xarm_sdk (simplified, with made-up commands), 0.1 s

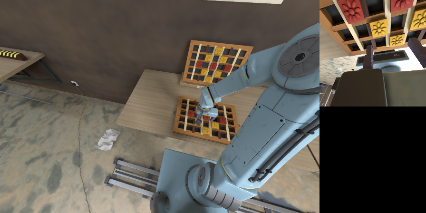R 381 55 104, -1 -1 -100, -1 -100 1, 72. Base. Camera 11 202 656, 57 14 -81, 24 -97 0
arm.set_servo_cartesian([381.4, 55.0, 103.9, 179.5, 0.5, -0.4])
arm.set_gripper_position(849)
base.move(0.0, 0.0, 0.0)

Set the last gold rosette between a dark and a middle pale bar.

arm.set_servo_cartesian([356.5, 46.9, 144.9, 179.7, 0.0, -0.4])
base.move(0.0, -0.1, 0.0)
